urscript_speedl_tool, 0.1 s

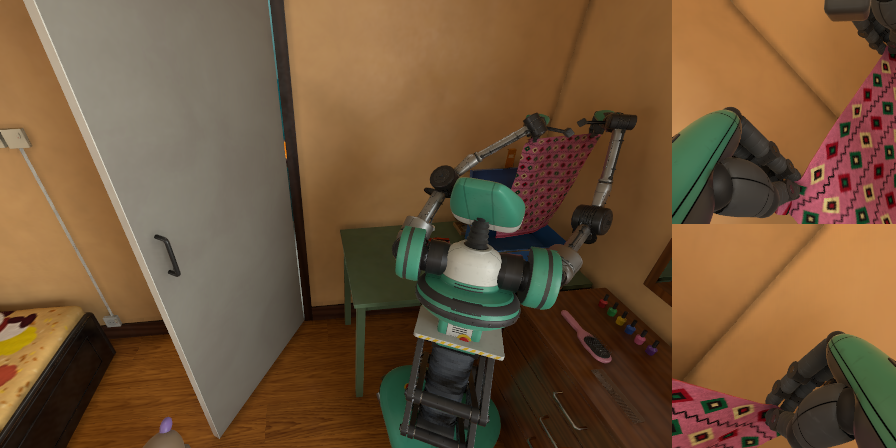R 992 446 1309, 28 81 52, 24 -59 77, 0, tips 15 36 124, 22 49 125, 5 48 126, -13 48 122, -28 49 109. L 759 449 1283, 26 80 54, -48 59 -65, 0, tips 14 -40 125, 20 -50 126, 3 -49 126, -12 -47 122, -27 -49 110. Base. Camera 1080, -1 54 84, 100 3 0

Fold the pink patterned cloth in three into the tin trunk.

speedl(in_tool([0.000, 0.000, 0.000, 0.00, 0.00, 0.00]), a=5) # right
rq_move(255) # right
set_thumb([0.000, 0.000, 0.000]) # right
set_index([0.000, 0.000, 0.000]) # right
set_middle([0.000, 0.000, 0.000]) # right
set_ring([0.000, 0.000, 0.000]) # right
set_little([0.000, 0.000, 0.000]) # right
speedl(in_tool([0.000, 0.000, 0.000, 0.00, 0.00, 0.00]), a=5) # left
rq_move(255) # left
set_thumb([0.000, 0.000, 0.000]) # left
set_index([0.000, 0.000, 0.000]) # left
set_middle([0.000, 0.000, 0.000]) # left
set_ring([0.000, 0.000, 0.000]) # left
set_little([0.000, 0.000, 0.000]) # left
set_base([0.000, 0.000, 0.00])
